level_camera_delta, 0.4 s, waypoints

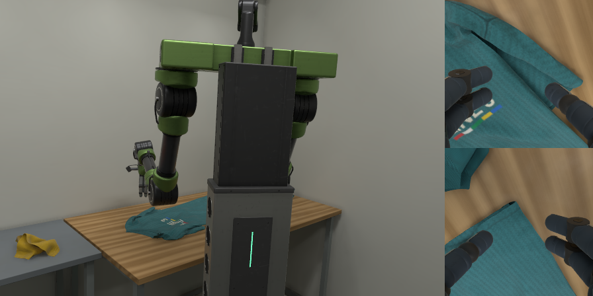R 188 515 1956, 0 100 0, 40 0 -91, 50, tips 0 -34 145, 12 33 146, -12 33 147. L -354 516 1744, 0 100 0, -15 0 99, 50, tips 0 34 145, 12 -33 147, -12 -33 147. Base. Camera 1449, 1 16 99, 100 -5 0

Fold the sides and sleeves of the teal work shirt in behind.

R498499499500500500501t500500500i500500501m500500500 L498501499500500500501t500500500i500501500m500500500 B506476532
